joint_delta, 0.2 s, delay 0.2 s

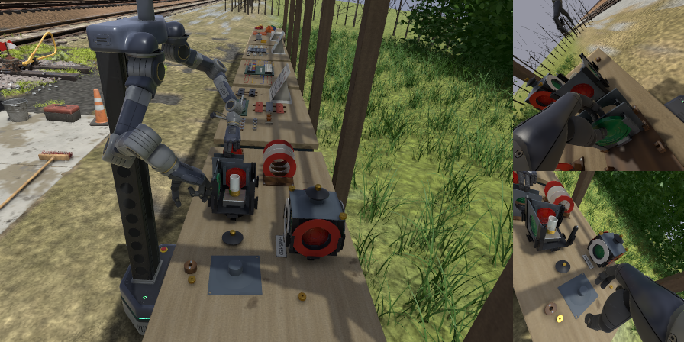R joints 97 49 -38 75 70 -106 -72, 294 -571 302, 0 0 -100, 87 50 0, 58, tips 15 10 124, 24 83 125, 6 83 125, -10 40 66, -21 39 59. L joints 54 63 -124 97 94 -31 -57, 340 59 138, 0 -10 -100, -2 99 -10, 19, tips 16 -37 125, 26 -71 126, 9 -72 125, -10 -43 56, -21 -42 51. Torso joints 819. Base. Camera 480 -1352 841, 0 87 -48, 100 3 5

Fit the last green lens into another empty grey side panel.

R500500500499500500499499t500500500i500500500m500500500r500500500l500500500 L503473492472502504470496t499496499i500500500m500499500r500501500l500500500 B500500500
